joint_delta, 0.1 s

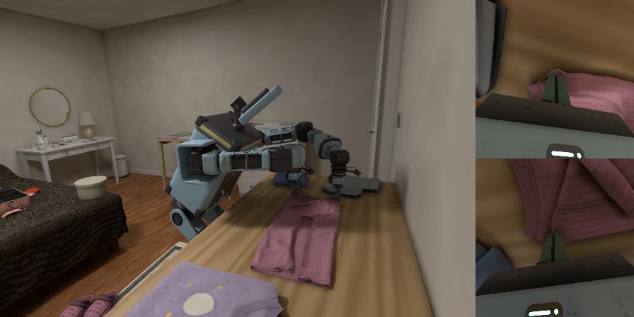R joints 125 -10 -99 89 -88 79 -82, 389 143 814, 0 3 -100, 1 -100 -3, 2. L joints 134 21 -116 77 104 -73 53, 602 141 815, 1 3 -100, 1 -100 -3, 3. Torso joints 328. Base. Camera 695 -1166 1333, -43 87 -24, 90 43 -4

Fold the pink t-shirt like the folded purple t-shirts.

R512501521499511507497498 L517503506501504473497497 B500500500
